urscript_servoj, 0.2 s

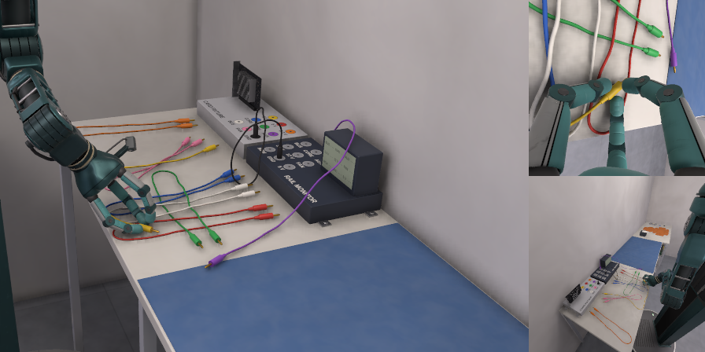R joints 113 -25 109 38 -96 -2, 139 -235 18, 30 -65 -70, -64 -68 36, 16, tips 0 -16 152, 14 8 152, -14 8 152. Torso joints 779. Base. Camera -589 -1072 677, 71 54 -45, 63 -77 6
servoj([1.9691, -0.4367, 1.8997, 0.6653, -1.6798, -0.0355])
rq_move(227)
set_thumb([0.000, -0.016, 0.152])
set_index([0.014, 0.008, 0.152])
set_middle([-0.014, 0.008, 0.152])
set_torso([0.779])
set_base([0.000, 0.000, 0.0000])

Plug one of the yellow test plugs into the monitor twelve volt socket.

servoj([1.9655, -0.4325, 1.8842, 0.6640, -1.6693, -0.0375])
rq_move(241)
set_thumb([0.000, -0.011, 0.152])
set_index([0.011, 0.006, 0.153])
set_middle([-0.011, 0.006, 0.153])
